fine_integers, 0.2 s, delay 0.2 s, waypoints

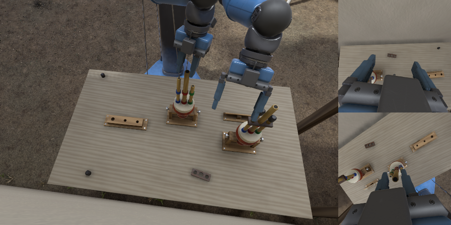R 517 111 382, 31 -12 -94, -36 -93 0, 34. L 661 249 416, 62 -15 -77, -23 -97 0, 94. Base. Camera 911 112 881, -43 -7 -90, -12 99 -2
51710,11111,38168,29893,-5494,5161,3367,66103,24923,41615,28659,-3362,10325,9400,0,0,0

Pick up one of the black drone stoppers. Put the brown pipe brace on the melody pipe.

56292,5058,40027,29915,-5516,5056,4260,73763,22779,39705,28662,-3328,10387,9400,2,-25,5
